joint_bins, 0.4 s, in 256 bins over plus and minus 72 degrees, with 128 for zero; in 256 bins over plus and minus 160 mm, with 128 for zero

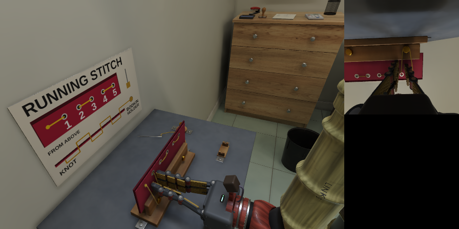R joints -48 35 70 67 -137 82 -5, 598 352 86, 99 10 -4, -10 100 0, 16. Torso joints 249. Camera 394 588 506, 46 -68 -57, -85 -53 -6

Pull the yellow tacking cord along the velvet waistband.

128 128 128 128 128 128 128 0 128
